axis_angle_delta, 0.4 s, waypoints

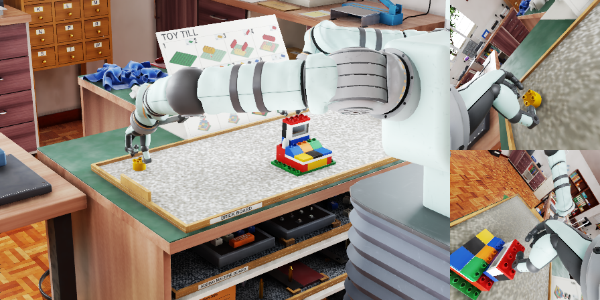R 497 -5 128, -1 7 -100, -4 100 7, 16, tips 14 20 91, 14 60 92, 6 37 62. L 667 323 29, 0 0 -100, -100 -3 0, 26, tips 13 -12 91, 13 -66 91, 6 -36 62. Camera -785 1135 723, 75 -55 -37, -59 -81 1

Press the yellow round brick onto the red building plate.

right position: -1.0 -4.1 0.4; rotation: -0.07 0.02 -1.00 8.2; gripper: 2.8; thumb: -0.2 -0.8 0.0; index: -0.1 0.8 0.0; middle: 0.0 0.0 0.0
left position: -0.1 -0.1 -1.4; rotation: -0.07 0.81 0.59 0.6; gripper: 1.8; thumb: 0.1 -0.5 0.0; index: 0.1 0.8 0.0; middle: 0.0 0.0 -0.1
